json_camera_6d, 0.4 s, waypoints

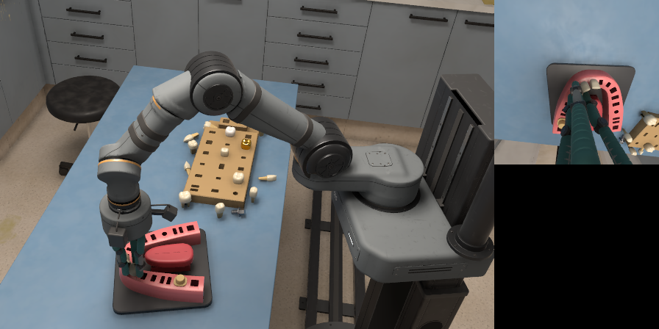R -251 228 1183, -5 77 64, -80 -41 43, 21. Base. Camera 1869, 5 -77 -64
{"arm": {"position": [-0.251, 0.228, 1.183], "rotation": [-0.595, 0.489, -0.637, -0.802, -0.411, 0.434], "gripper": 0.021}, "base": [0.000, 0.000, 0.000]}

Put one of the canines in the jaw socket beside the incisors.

{"arm": {"position": [-0.251, 0.229, 1.184], "rotation": [-0.595, 0.495, -0.633, -0.802, -0.412, 0.432], "gripper": 0.031}, "base": [0.000, 0.000, 0.000]}
